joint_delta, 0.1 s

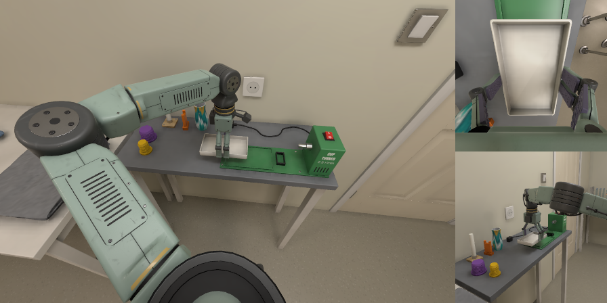R joints -45 108 90 104 73 86 47, 712 -66 61, 0 1 -100, -97 25 0, 99. Torso joints 592. Base. Head -8 46. Camera 236 -11 523, 69 -10 -72, -14 -99 0

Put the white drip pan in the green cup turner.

R552509497507490497441496 B500500500
